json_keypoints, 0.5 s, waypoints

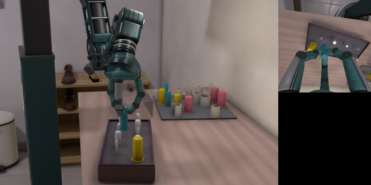R 77 -428 952, 0 1 -100, 54 84 1, 16, tips 0 -16 152, 13 8 152, -15 9 152. Base. Camera -190 -1309 1279, 32 90 -29, 94 -33 1
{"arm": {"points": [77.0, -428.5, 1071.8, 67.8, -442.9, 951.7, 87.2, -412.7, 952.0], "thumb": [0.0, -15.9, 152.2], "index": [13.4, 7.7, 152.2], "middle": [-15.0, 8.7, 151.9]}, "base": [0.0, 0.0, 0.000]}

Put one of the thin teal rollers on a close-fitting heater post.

{"arm": {"points": [54.0, -441.5, 1055.8, 48.3, -449.6, 935.8, 59.5, -431.7, 935.9], "thumb": [0.0, -8.7, 149.1], "index": [4.2, 1.6, 147.1], "middle": [-6.8, 3.5, 147.8]}}
